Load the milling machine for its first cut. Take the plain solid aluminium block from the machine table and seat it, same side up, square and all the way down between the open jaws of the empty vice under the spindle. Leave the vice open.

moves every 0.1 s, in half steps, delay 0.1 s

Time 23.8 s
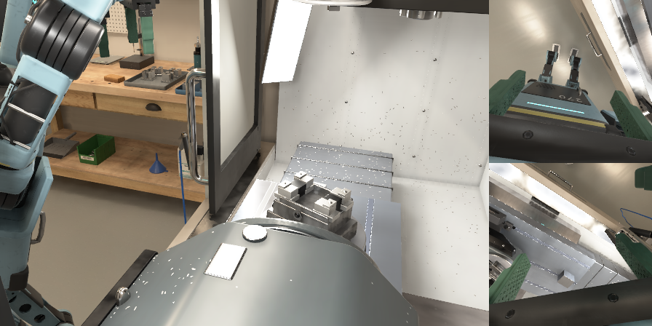C528 R445552478501600501454500589110e432536413 L413561508500600500547500412110e372540563

hold
R504512504502506500500
R509528509504514498500
R519546513508522497500e527522484
R527558518512528497500e535532480
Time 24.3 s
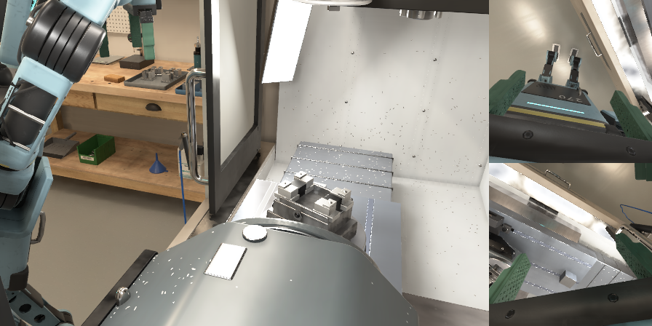C528 R446556479502600503460498592110e433536412 L413561508500600500547500412110e372540563

R533564520514532497500e539538480
R537566520514534497500e539538482
R541564521514536497500e539540484
R543564519514536499500e533538484
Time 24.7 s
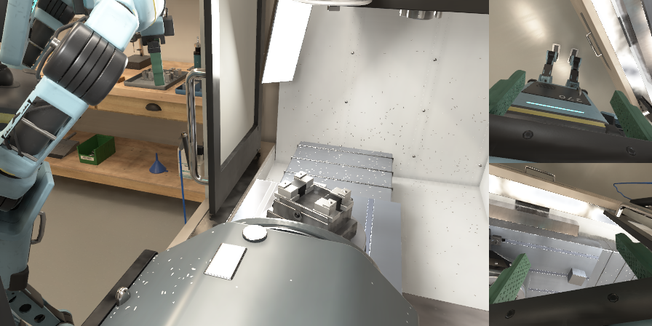C528 R454569484506599512483489598110e441544408 L413561508500600500547500412110e372540563

R547564517516536501500e533542484
R549560515516536501500e533544486
R551558513516536501500
R555556513516536501500
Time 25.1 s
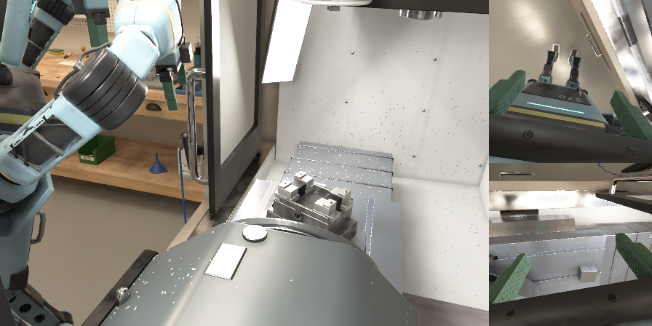C528 R464583488510597521510478597110e448553404 L413561508499600500547500412110e372540563

R557554512516536503500
R557554512516534505500
R562552510518534505500
R564552508518536505500
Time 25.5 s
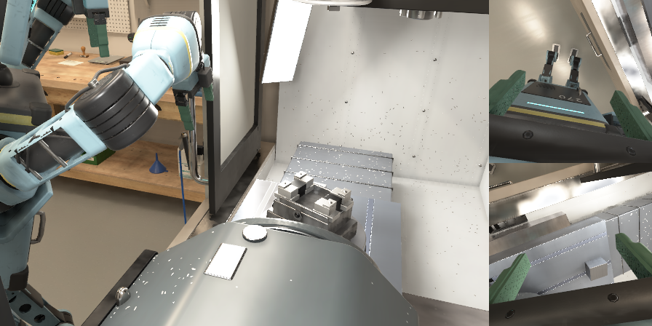C528 R475593490513595528532469589110e452560402 L413561508500600500547500412110e372540563

R564550506518536505500e511524489
R562546506518534505500
R564544506518532507500
R566546504517534509500
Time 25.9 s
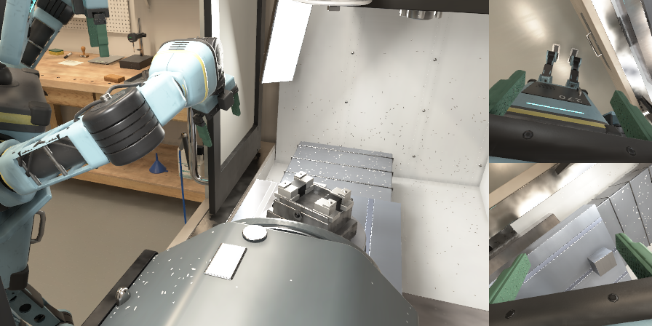C528 R490604492518591538558460571110e455566400 L413561508500600500547500412110e372540563

R566542504517534509500
R564540504519532509500
R562540502519532511500
R564538502517534511500
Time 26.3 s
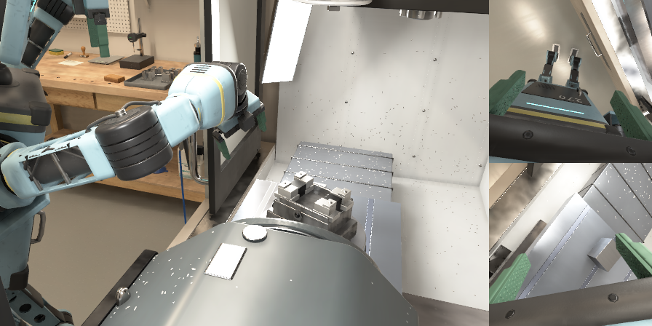C528 R504614493520587545576457548110e458572400 L413561508500600500547500412110e372540563

R564538502517532511500e509520509
R562538502519532513500
R560536500519532515500
R558536500519532515500
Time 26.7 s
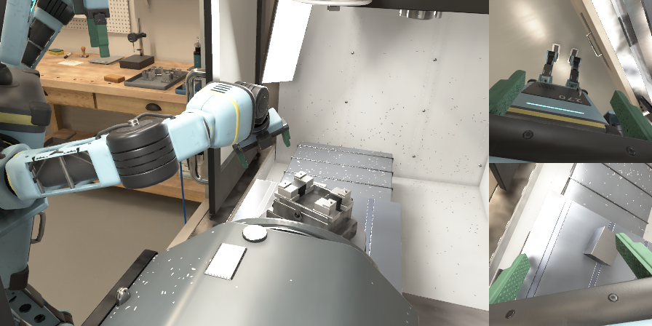C528 R518622493523583551589461522110e461578402 L413561508500600500547500412110e372540563

R556536499519530515500
R556534497519530515500
R554534497517530515500
R552534497517530517500
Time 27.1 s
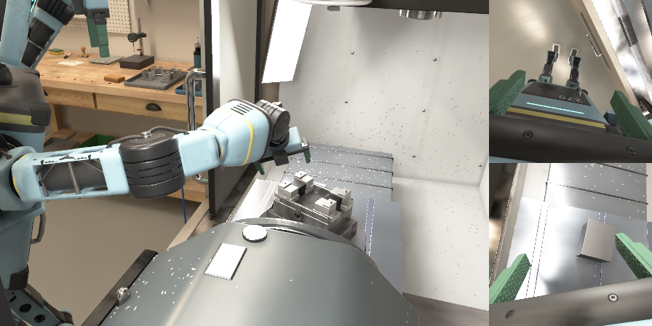C528 R530629493526578557596471496110e463585405 L413561508500600500547500412110e372540563

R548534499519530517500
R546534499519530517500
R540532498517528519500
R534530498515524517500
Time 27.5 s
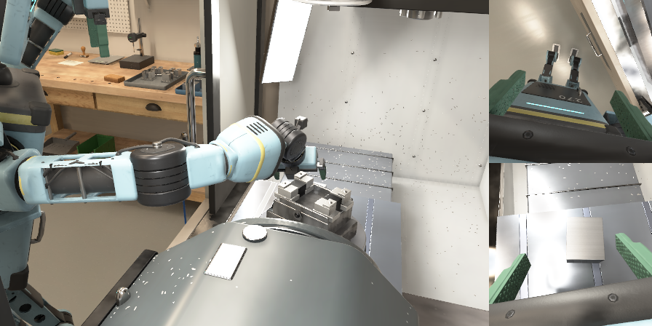C528 R540637493528574561595487473110e466592409 L413561508500600500547500412110e372540563

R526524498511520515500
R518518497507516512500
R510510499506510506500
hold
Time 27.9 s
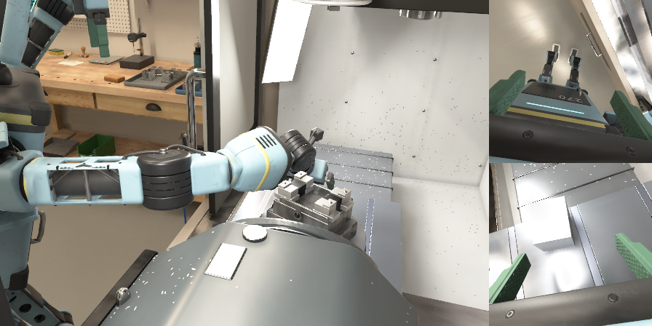C528 R546641492529572563591499459110e467596414 L413561508500600500547500412110e372540563

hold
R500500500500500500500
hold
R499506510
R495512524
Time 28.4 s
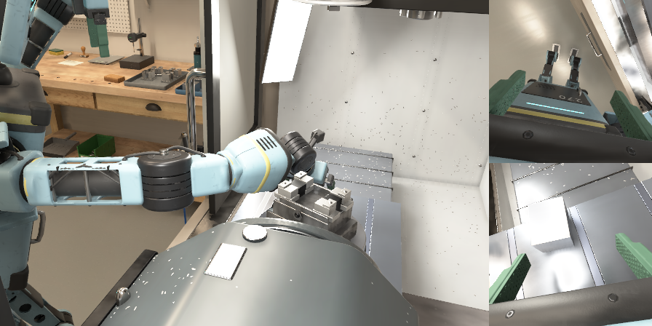C528 R546642492529572563591500458110e467597414 L413561508500600500547500412110e372540563

R492520540
R493528550
R497534556
R502538558
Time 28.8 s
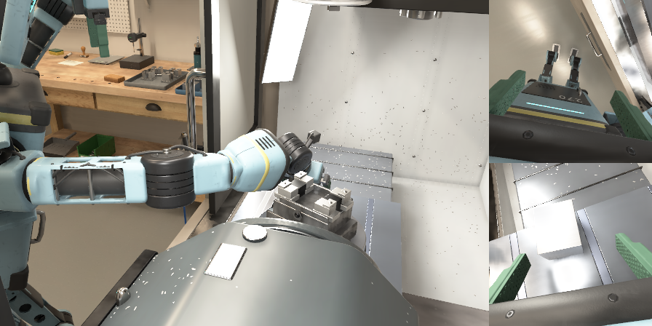C528 R544646500529572563591500458110e467599419 L413561508500600500547500412110e372540563

R507534553
R509532543
R510524531
R509518521
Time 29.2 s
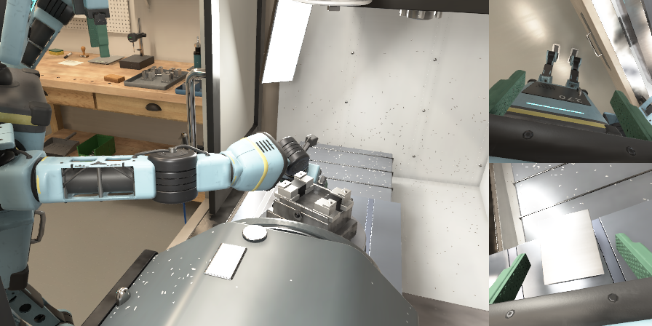C528 R546653511529572563591500458110e467605433 L413561508499600500547500412110e372540563

R505510510
hold
hold
R500500500500500500460
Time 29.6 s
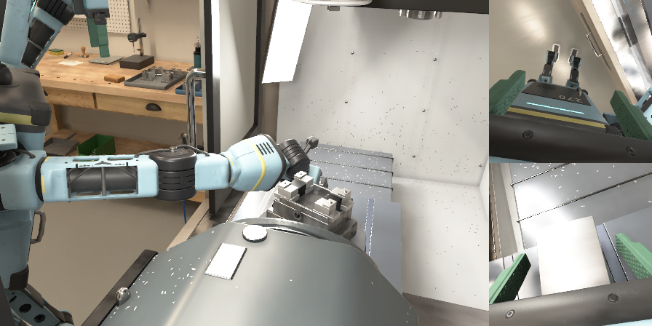C528 R547655514529572563591500458110e465608439 L413561508500600500547500412110e372540563

R500500500500500500460
R500500500500500500460
R500500500498500500460
R500500500500500500460
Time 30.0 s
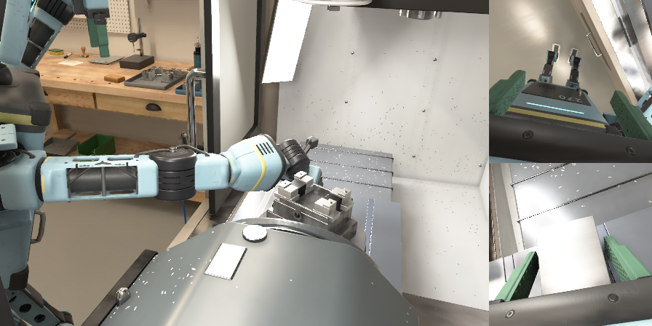C528 R547656514529572563591500458076e465608439 L413561508499600500547500412110e372540563

R500500502500500500460
R500500500500500500490
R500500500500500500490
R500500500500500500490
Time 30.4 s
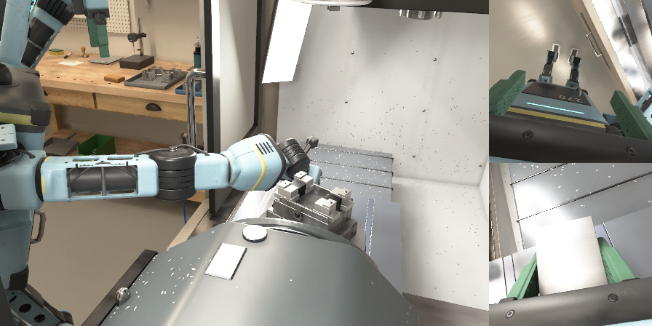C528 R547656514529572563591500458063e465608439 L413561508499600500547500412110e372540563

hold
hold
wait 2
R500486500500502500500
R500470500500504500500
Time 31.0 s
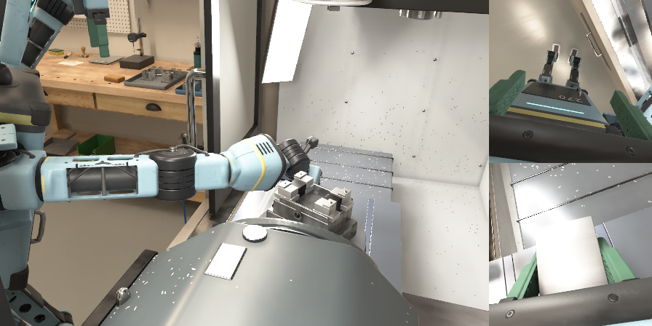C528 R547656514529572563591500458063e465608439 L413561508499600500547500412110e372540563

R502444496502510500500
R502424492502516500500
R499406484500522498500e504422460
R499394476500530498500e498404460
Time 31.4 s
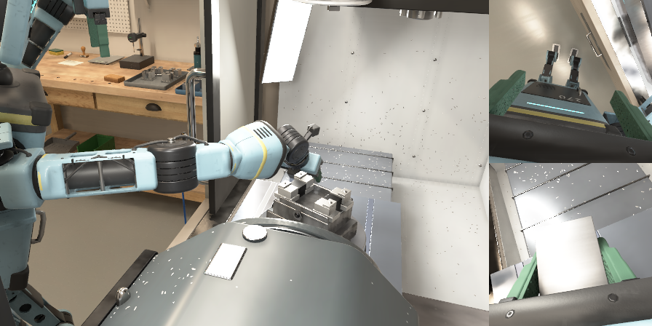C528 R547644513534572560587500450063e466601435 L413561508500600500547500412110e372540563

R498396466500534500500
R496404464500536500500
R496416460500538500500
R497424456500538500500e482440473
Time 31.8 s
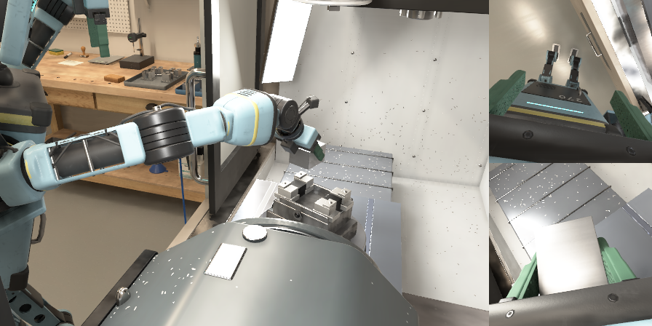C528 R547624506549572549571500430063e464581427 L413561508499600500547500412110e372540563

R495432454500538500500e486458471
R495436452502538500500e484460473
R493440449502538500500e484464475
R491442449500538500500e485470479
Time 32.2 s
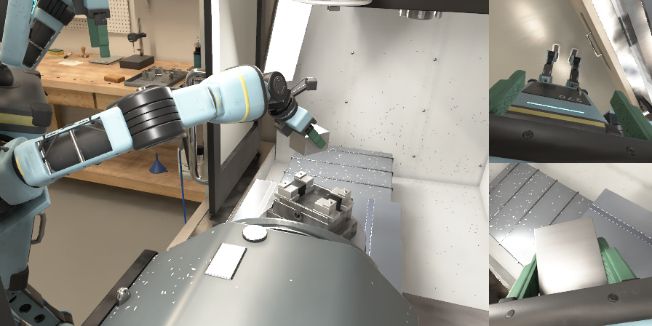C528 R546610495560572534549500413063e461570421 L413561508499600500547500412110e372540563

R489452447498536500500e493484482
R491454445500536500500
R490458441500538500500
R488458441500538500500e485478483
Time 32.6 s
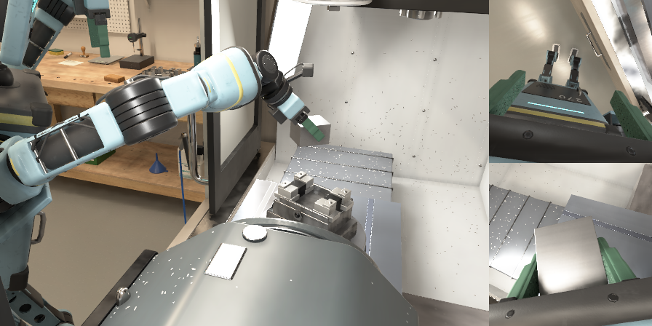C528 R544601485567572519527500404063e458565416 L414561508499600500547500412110e372540563

R486464437500538500500e493488484
R486468435500538500500e493492482
R486470433498538500500e495498482
R486474431498538500500
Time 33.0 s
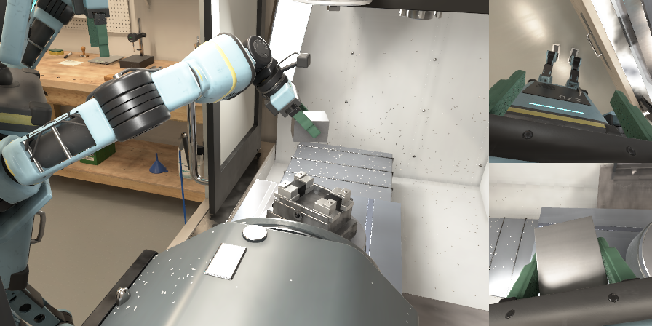C528 R541593470569572497495501400063e456562412 L413561508499600500547500412110e372540563

R485474427500538500500
R481478425500536500500e494496476
R479482421498536500500e498508470
R479488415498538500500e496506470
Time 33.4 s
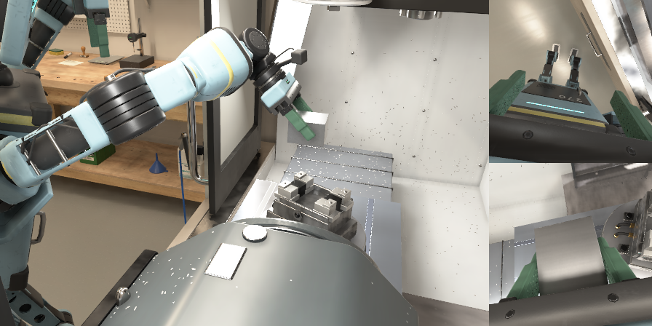C528 R538588454566572478468501405063e454561408 L413561508500600500547500412110e372540563

R478496408500538500500e494504466
R476496404500536500500e489500459
R475498412500532502500
R479504425498526502500
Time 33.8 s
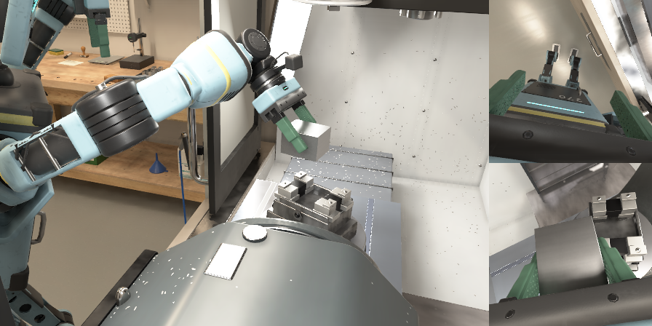C528 R534588434558572461444501417063e453562399 L413561508499600500547500412110e372540563

R485506445498518500500
R490504463500510500500
R493500484
R496498496
